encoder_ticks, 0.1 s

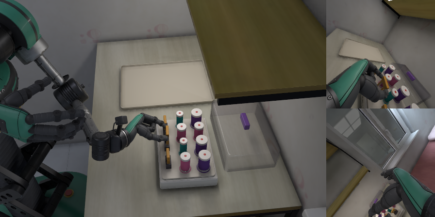R joints 53 41 1 139 52 -86 115, 466 -158 506, 51 84 -16, 84 -53 -10, 96, tips 15 -12 123, 21 106 124, 4 106 125, -13 107 122, -28 104 102. L joints 40 -2 -46 83 -53 -112 154, 583 117 140, 85 31 -43, 34 -94 0, 25, tips 14 -13 124, 16 -62 126, 6 -44 68, -10 -41 61, -21 -40 55. Torso joints 223. Base. Camera 790 -550 946, -21 67 -71, 96 27 -3
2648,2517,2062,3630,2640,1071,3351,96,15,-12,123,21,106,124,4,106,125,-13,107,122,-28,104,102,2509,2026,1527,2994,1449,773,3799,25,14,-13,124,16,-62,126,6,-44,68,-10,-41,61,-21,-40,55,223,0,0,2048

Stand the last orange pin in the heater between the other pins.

2648,2517,2062,3630,2641,1070,3351,96,15,-12,123,21,106,124,4,106,125,-13,107,122,-28,104,102,2503,2034,1526,3004,1456,771,3803,10,15,-19,124,16,-55,124,6,-44,68,-10,-41,60,-21,-40,55,223,0,0,2048
